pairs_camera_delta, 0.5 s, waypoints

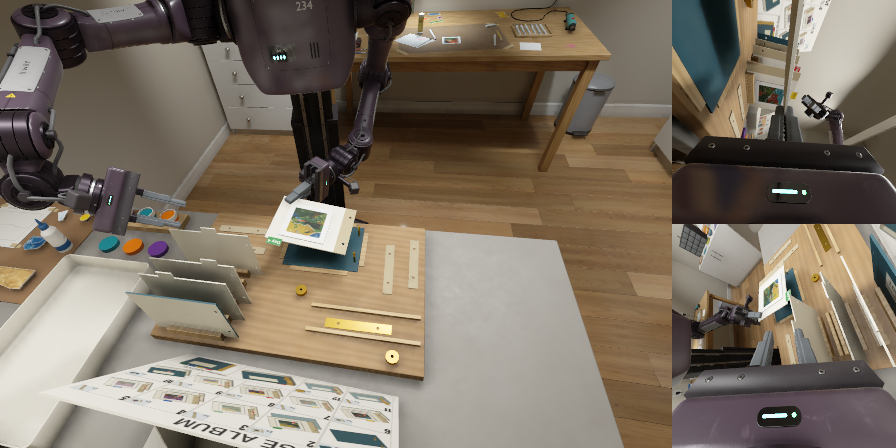R -305 -20 641, 81 21 55, -22 97 -4, 30. L -109 -56 813, -62 57 -54, 5 -66 -75, 2. Base. Camera 663, -8 -67 -73

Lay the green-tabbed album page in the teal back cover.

R: position x=-71 y=+80 z=-20 rotation rx=-28.7 ry=-18.5 rz=+4.7 | L: position x=-2 y=+17 z=+15 rotation rx=+0.4 ry=-1.8 rz=-1.6 grip=-2 | base forward=+0 left=+0 turn_left=+0.0
